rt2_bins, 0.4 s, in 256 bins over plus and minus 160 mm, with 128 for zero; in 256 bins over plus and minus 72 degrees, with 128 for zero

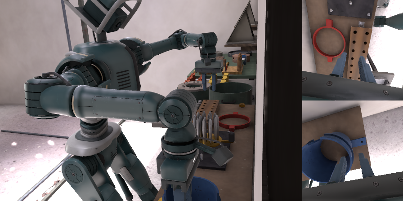R 454 -543 150, 0 -1 -100, -3 -100 1, 30. L 391 253 171, 0 1 -100, -99 14 0, 30. Base. Camera 585 -1039 540, -33 90 -30, 94 32 -8

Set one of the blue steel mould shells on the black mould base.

0 126 133 110 128 128 128 185 128 128 128 128 128 128 186 128 128 128
